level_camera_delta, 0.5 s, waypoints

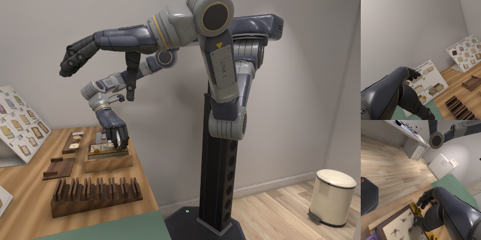R -223 290 708, 7 99 -7, 75 -10 -65, 24, tips 15 27 124, 23 66 125, 6 66 126, -10 40 66, -22 39 60. L -152 33 403, -46 87 17, 88 44 16, 96, tips 15 12 123, 21 -106 124, 4 -106 125, -13 -107 122, -28 -104 102. Base. Camera 371, 0 25 97, 100 -2 0

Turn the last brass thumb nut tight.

R501502500500494499498t500502500i500498500m500497500r500500500l500500500 L500500500 B500500500
